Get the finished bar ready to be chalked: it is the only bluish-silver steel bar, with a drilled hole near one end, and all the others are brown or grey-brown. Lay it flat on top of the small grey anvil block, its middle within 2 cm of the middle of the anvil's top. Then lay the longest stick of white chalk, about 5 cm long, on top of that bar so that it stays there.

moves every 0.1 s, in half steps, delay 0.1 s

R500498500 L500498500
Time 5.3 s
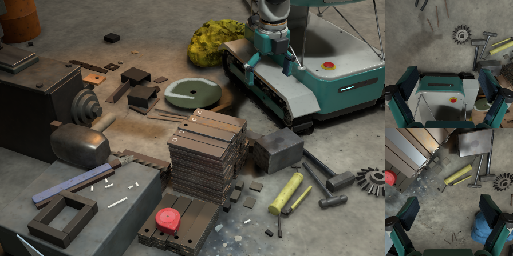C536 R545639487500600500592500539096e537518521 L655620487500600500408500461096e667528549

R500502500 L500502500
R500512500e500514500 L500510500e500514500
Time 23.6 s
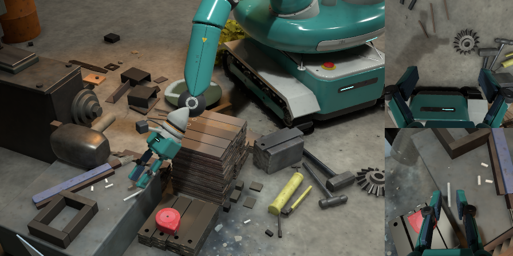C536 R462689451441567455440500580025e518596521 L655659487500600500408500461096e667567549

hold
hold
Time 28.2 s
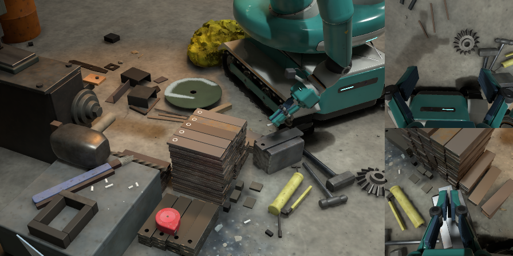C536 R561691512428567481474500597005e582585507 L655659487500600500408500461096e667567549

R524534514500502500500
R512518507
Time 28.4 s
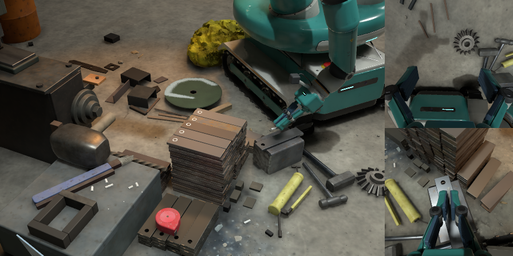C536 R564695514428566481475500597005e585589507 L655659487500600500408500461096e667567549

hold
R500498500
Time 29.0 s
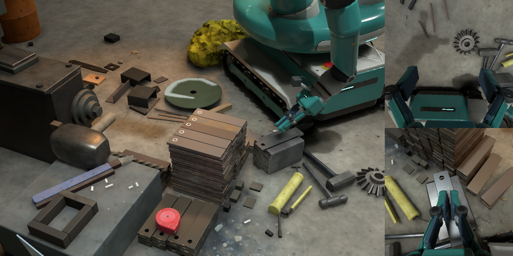C536 R564698514428567481475500597005e586592507 L655659487500600500408500461096e667567549

R498530499
R500522500
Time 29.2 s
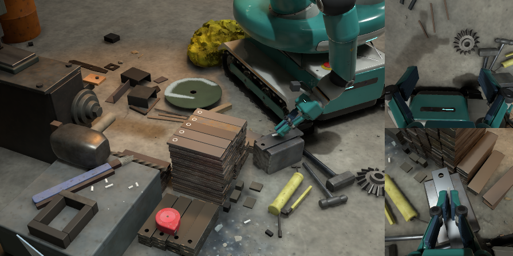C536 R564701514428566482475500597005e585594506 L655660487500600500408500461096e667567549

R500512500
R500504500501500498517
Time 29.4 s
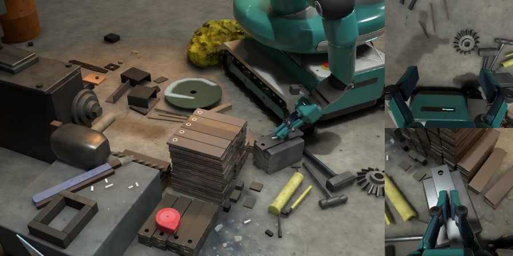C536 R564703514428566481475500597005e585597506 L655659487500600500408500461096e667567549

hold
hold
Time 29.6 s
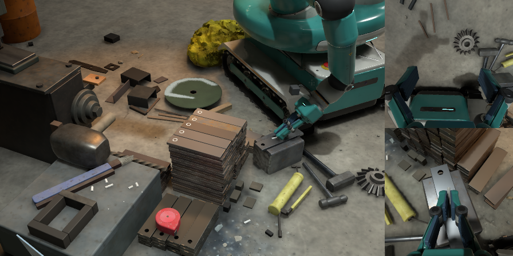C536 R564703514428567482475500597005e585597506 L655659487500600500408500461096e667567549

hold
R500502500500500500500
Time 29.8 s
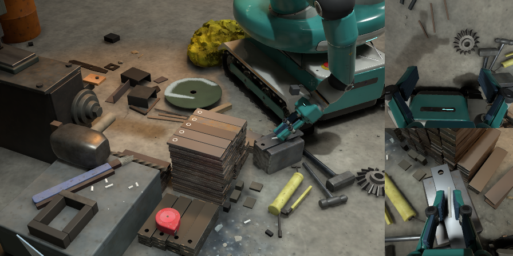C536 R564703514428567481475500597021e585597506 L655659487500600500408500461096e667567549

hold
hold
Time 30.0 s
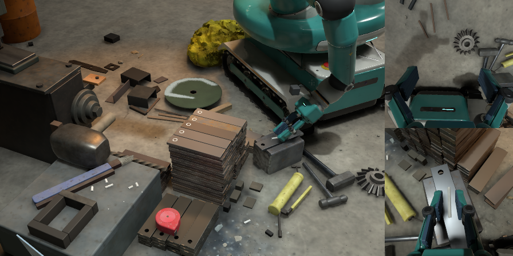C536 R564703514428567481475500597023e585597506 L655659487500600500408500461096e667567549

hold
R500478500
R502454501499500497513
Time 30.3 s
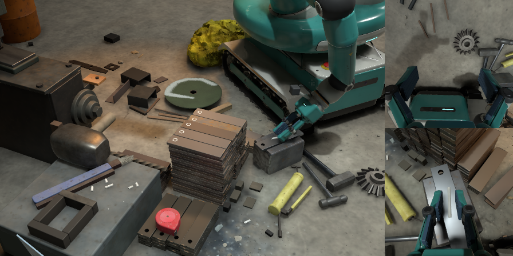C536 R564702514428567481475500597023e585595506 L655660487500600500408500461096e667567549

R508432502
R514424504500500500528
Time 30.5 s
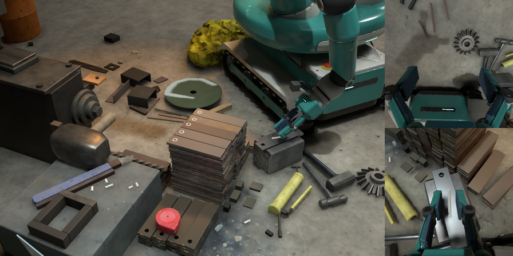C536 R564696514428567481475500597023e586588507 L655660487500600500408500461096e667567549

R516428505
R516438505502500501540
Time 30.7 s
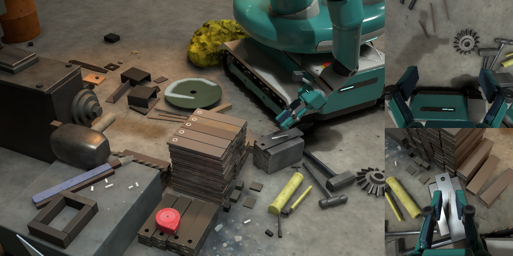C536 R565690514429567481475501597023e587583508 L655659487500600500408500461096e667567549

R514450504502502501540
R511464504499502502540
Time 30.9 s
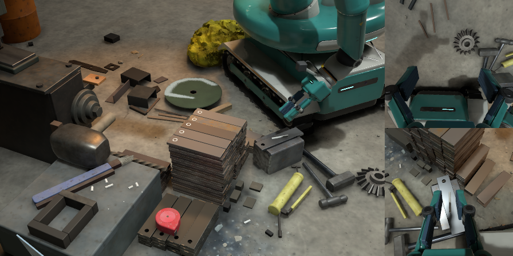C536 R568681515429567481475500597030e589574511 L655659487500600500408500461096e667567549

R506482501499500502531
R502494501
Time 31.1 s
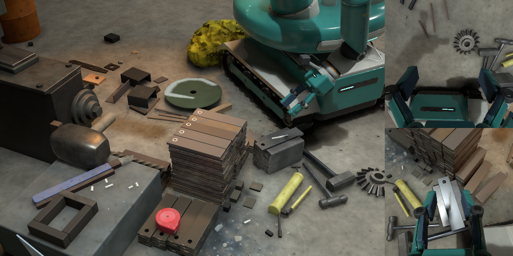C536 R569679515428567481475500597049e590572511 L655659487500600500408500461096e667567549

R500498500
hold
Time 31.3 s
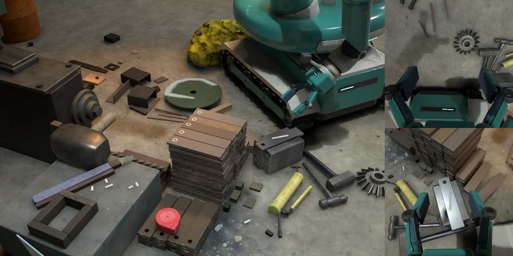C536 R569678515428567481475500597067e590572512 L655660487500600500408500461096e667567549

hold
hold
hold
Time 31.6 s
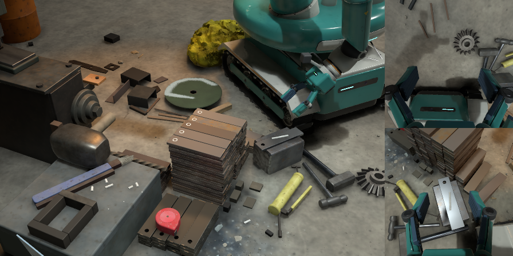C536 R569678515428567481475500597067e590572512 L655659487500600500408500461096e667567549

hold
hold
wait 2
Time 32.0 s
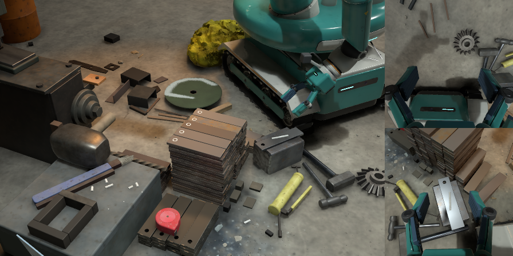C536 R569678515428567481475500597067e590572512 L655659487500600500408500461096e667567549

hold
hold
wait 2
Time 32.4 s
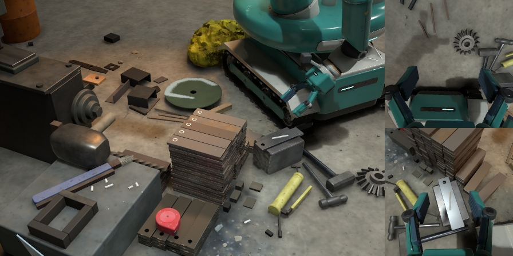C536 R569678515428567481475500597067e590572512 L655659487500600500408500461096e667567549

hold
hold
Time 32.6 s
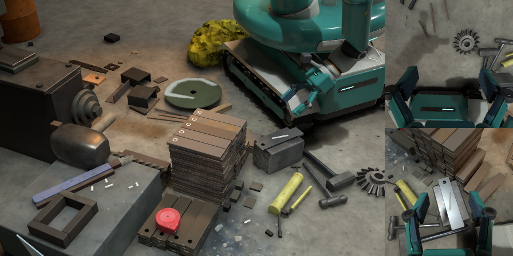C536 R569678515428567481475500597067e590572512 L655659487500600500408500461096e667567549

done
